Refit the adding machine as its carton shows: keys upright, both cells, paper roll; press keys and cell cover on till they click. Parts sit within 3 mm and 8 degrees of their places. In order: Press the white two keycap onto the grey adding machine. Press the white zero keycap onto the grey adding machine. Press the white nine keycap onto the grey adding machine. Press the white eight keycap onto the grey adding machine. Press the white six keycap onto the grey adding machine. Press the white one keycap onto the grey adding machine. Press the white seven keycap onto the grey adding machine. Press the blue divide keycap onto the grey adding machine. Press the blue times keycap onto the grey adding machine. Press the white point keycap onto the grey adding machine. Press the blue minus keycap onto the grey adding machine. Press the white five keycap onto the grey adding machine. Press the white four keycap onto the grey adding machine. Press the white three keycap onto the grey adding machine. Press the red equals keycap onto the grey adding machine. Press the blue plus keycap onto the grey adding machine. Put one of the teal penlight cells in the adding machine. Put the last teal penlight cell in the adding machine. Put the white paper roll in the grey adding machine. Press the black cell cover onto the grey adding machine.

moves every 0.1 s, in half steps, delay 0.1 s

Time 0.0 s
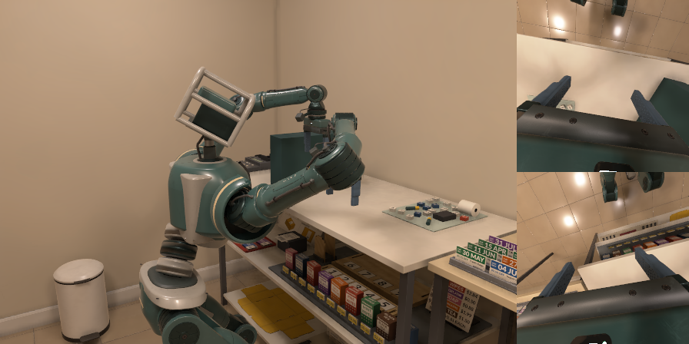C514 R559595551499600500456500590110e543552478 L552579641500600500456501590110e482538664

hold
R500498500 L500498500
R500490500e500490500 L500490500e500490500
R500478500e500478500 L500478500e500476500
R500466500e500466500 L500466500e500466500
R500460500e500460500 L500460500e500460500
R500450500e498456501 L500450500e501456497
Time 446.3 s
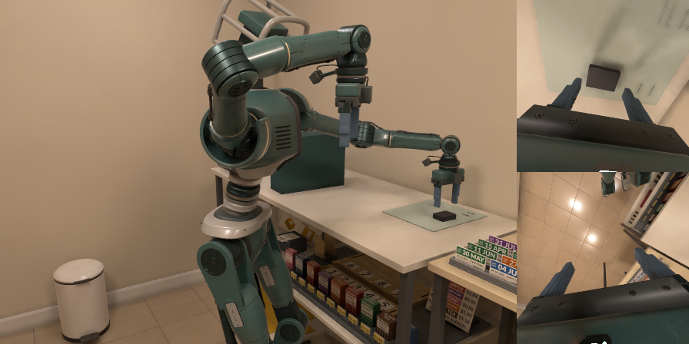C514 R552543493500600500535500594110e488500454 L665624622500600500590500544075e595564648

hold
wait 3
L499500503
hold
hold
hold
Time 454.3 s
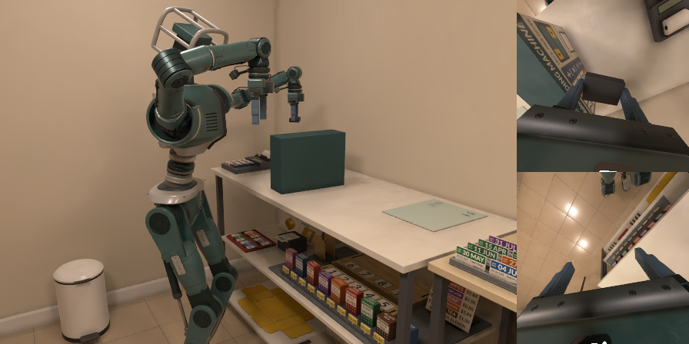C514 R501543588500600500519500598110e445500539 L541565773500600500522500598064e475540790

L456536577500478500500
L450542593499478498500
L447546600501478497500
L445548601502478499500
L445550601502478499500
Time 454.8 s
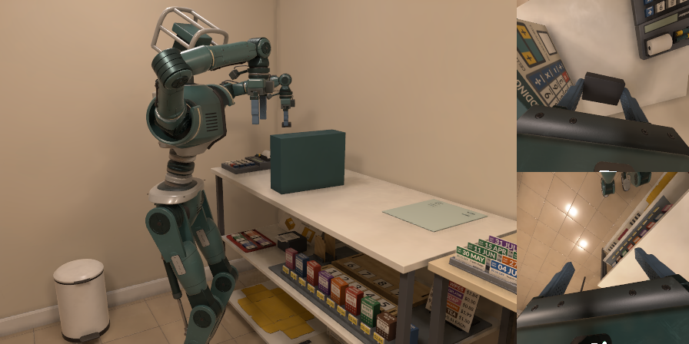C514 R501543588500600500519500598110e445500539 L529575795501600501502499600064e453528793

L445550601500478500500e457484496
L446550598500478500500e467494497
L449552599502480499500e478502499
L449554599502480499500
L447556597502478499500
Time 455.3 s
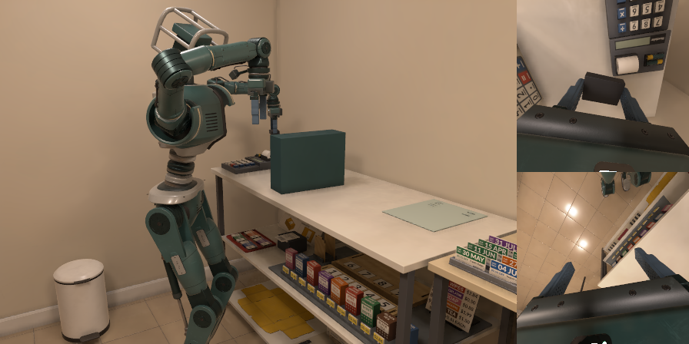C514 R501542588500600500519500598110e445500539 L516587819502600501484499599064e445526793

L449558596502478499500
L450560593500478500500
L452568589500478500500
L455572583502478499500
L469568560502478499500
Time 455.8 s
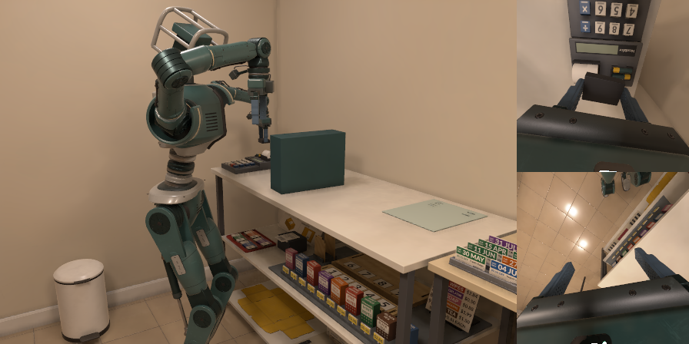C514 R501543588500600500519500598110e445500539 L502604844502600501464500593064e449530794

L482558535502480499500
L494540513500486500500
L499522503
L500510500500498500500
hold
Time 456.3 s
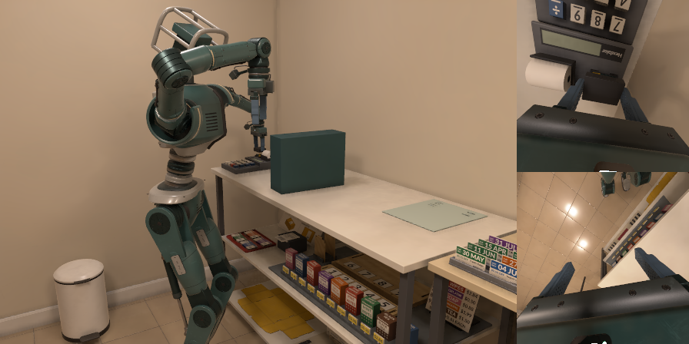C514 R501543588500600500519500598110e445500539 L497617853502600502451500587064e456536794

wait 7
L502500499
hold
hold
hold
hold
hold
hold
L500512500
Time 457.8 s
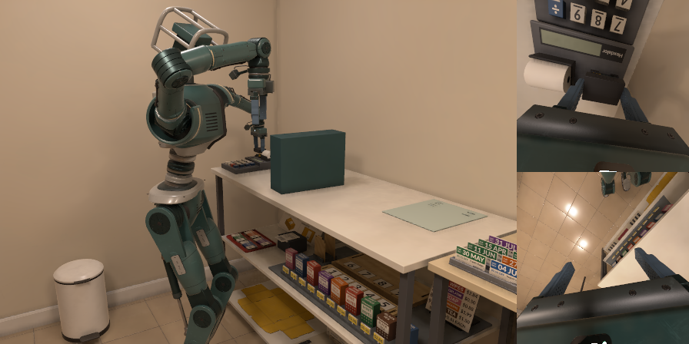C514 R501543588500600500519500598110e445500539 L497617853502600502451500587064e456537794

L500524500
L502528499
L501524502
L500518500
L500510500
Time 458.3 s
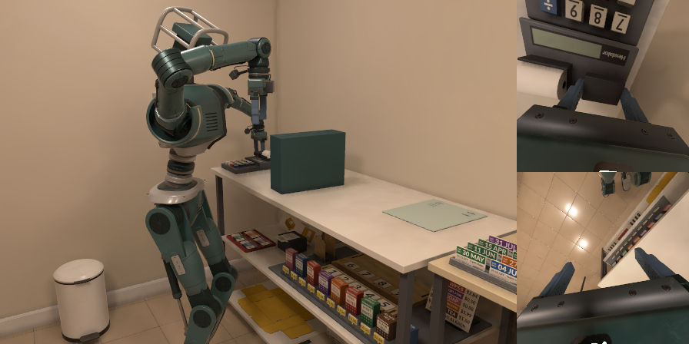C514 R501543588500600500519500598110e445500539 L497622853503600502451500587064e459539794

L500510500
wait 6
L499508498
hold
L498506501
hold
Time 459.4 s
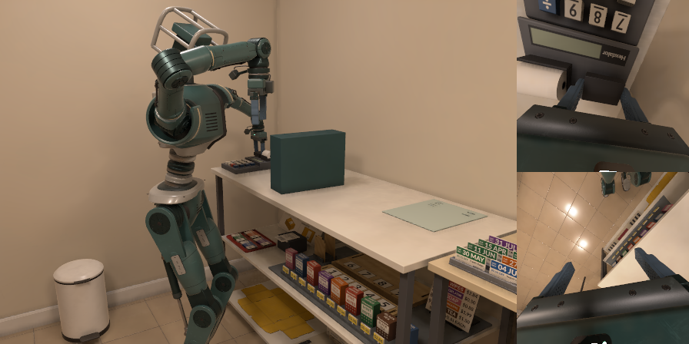C514 R501543588500600500519500598110e445500539 L497622853503600503451499587064e459538794

L501508502
L500504500
L497500499
L497502499
L497506499498500501500
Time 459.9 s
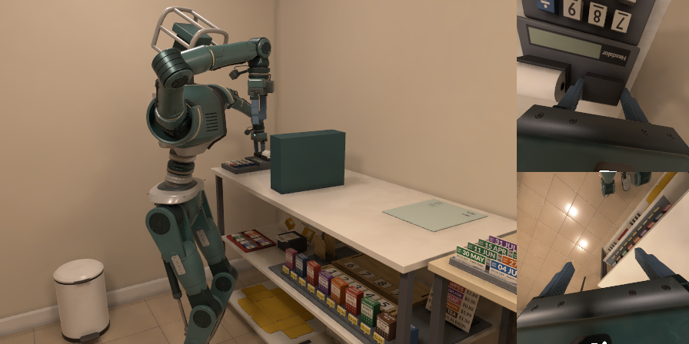C514 R501542588500600500519500598110e445500539 L497624853503600502451500587064e460539794

L497510499
L499514498499500503500
L500514500498500504500
L500516500
hold
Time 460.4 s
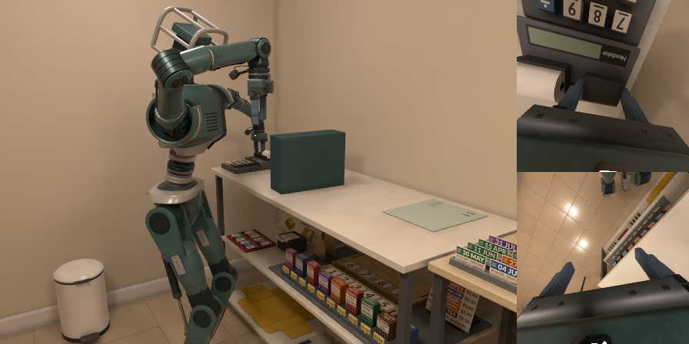C514 R501543588500600500519500598110e445500539 L497624854502600501451500587064e463540793

L499518498497502502500
L499520498
L501522497498500504500
L500524496498500504500
L500506504500500500500
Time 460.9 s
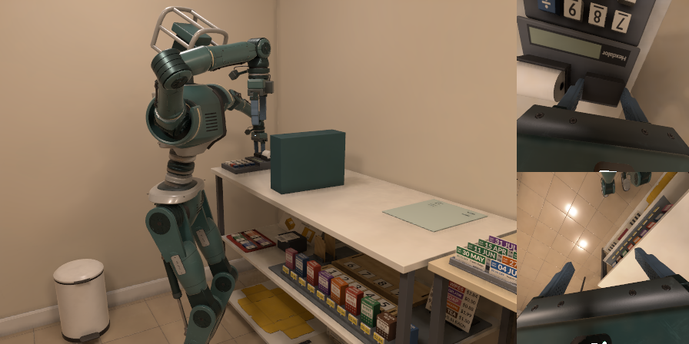C514 R501543588500600501519499598110e445500539 L497624854501600500450501587064e465541793

hold
hold
hold
hold
hold
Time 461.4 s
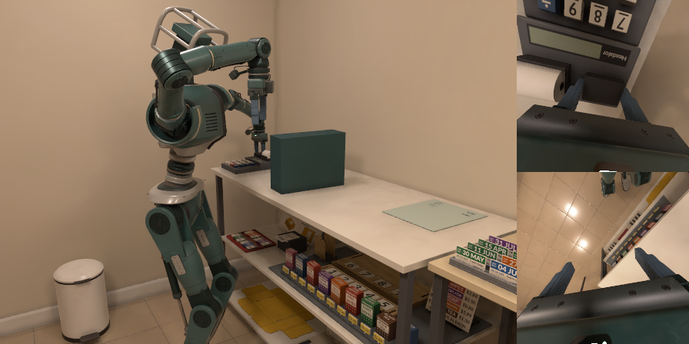C514 R501543588500600500519500598110e445500539 L498624854501600500450501587064e464541793

hold
hold
L500504504499500498510
L500504504499500498507
hold
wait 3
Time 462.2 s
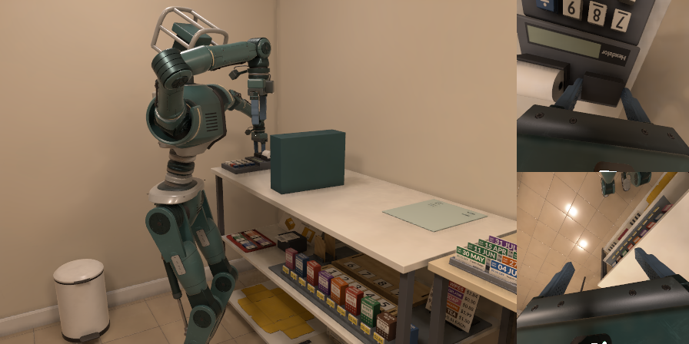C514 R501543588500600500519500598110e445500539 L497625854501600500450501587071e464541793

hold
hold
hold
L500492500
L499482498
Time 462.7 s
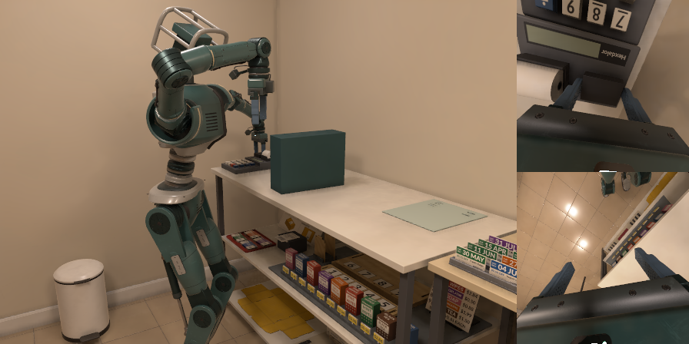C514 R501542589500600500519500598110e445500539 L498625854501600499450501587071e465542793

L496466498
L494450494
L488430484
L477416472500500500509
L469414463
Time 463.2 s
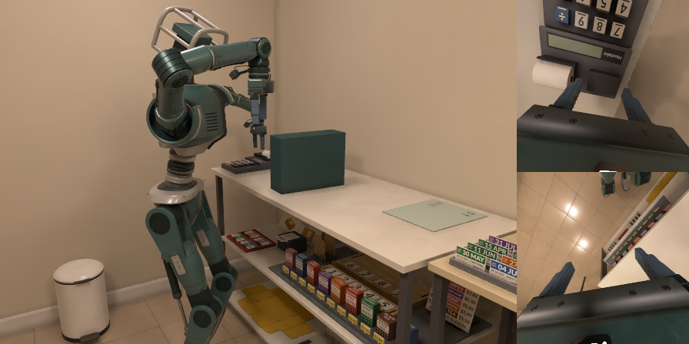C514 R501543589499600500519500598110e445500539 L496612852501600499450501587071e455536794

L464420454
L461424449
L458430448
L463442452
L471458461498502501500
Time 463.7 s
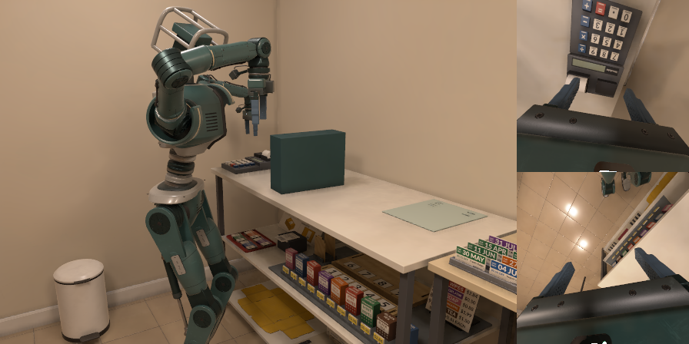C514 R501543588499600500519500598110e445500539 L486591839501600500450501587080e433522790

L484478479
L496494493
hold
hold
hold
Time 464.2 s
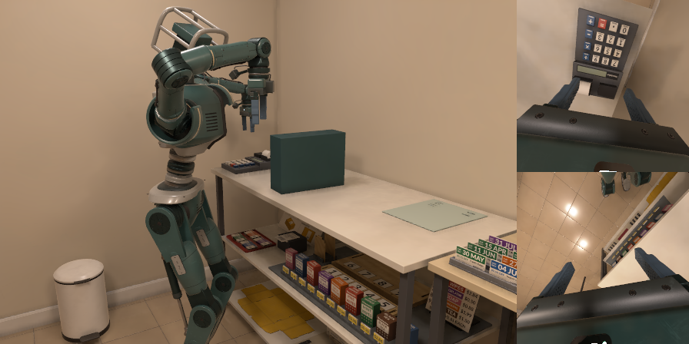C514 R501543588500600500519500598110e445500539 L483587835501600499451501587080e427518787

hold
hold
hold
hold
hold
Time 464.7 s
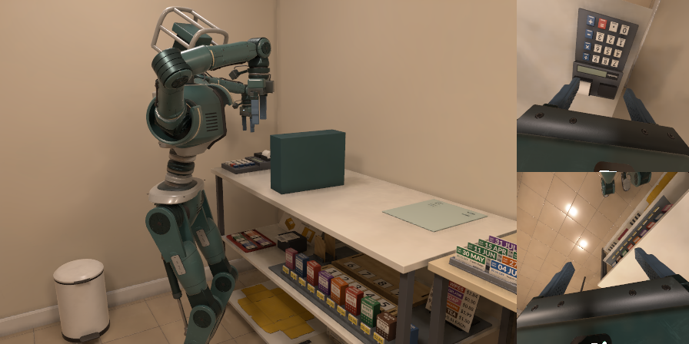C514 R501543588500600500519500598110e445500539 L483587835501600499451501587080e427518787

hold
hold
hold
hold
hold
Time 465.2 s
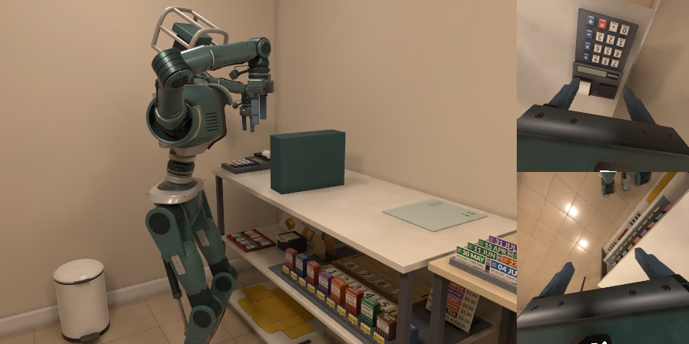C514 R501543588500600500519500598110e445500539 L483587835501600499451501587080e427518787

done
